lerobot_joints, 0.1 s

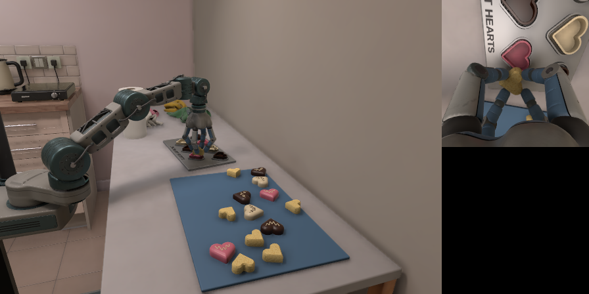R joints 34 -59 52 38 2 90 55, 665 122 74, 0 0 -100, 84 -54 0, 40, tips 0 -30 157, 28 0 157, 0 29 157, -29 0 157. Torso joints 578. Base. Camera 394 -1010 517, 29 89 -35, 95 -30 1
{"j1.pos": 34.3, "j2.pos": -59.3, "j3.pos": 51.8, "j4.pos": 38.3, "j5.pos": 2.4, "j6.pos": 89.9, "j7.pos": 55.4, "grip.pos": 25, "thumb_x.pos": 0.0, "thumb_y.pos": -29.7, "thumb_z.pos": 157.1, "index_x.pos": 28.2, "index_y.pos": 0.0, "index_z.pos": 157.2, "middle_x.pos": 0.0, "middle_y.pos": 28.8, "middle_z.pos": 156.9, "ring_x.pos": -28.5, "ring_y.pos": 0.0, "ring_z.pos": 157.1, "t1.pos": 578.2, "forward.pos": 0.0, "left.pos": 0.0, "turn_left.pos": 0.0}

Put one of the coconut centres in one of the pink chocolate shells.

{"j1.pos": 34.0, "j2.pos": -59.8, "j3.pos": 52.9, "j4.pos": 38.2, "j5.pos": 3.0, "j6.pos": 89.1, "j7.pos": 58.7, "grip.pos": 15, "thumb_x.pos": 0.0, "thumb_y.pos": -25.9, "thumb_z.pos": 155.6, "index_x.pos": 23.1, "index_y.pos": 0.0, "index_z.pos": 155.3, "middle_x.pos": 0.0, "middle_y.pos": 24.5, "middle_z.pos": 155.2, "ring_x.pos": -22.2, "ring_y.pos": 0.0, "ring_z.pos": 154.5, "t1.pos": 578.3, "forward.pos": 0.0, "left.pos": 0.0, "turn_left.pos": 0.0}
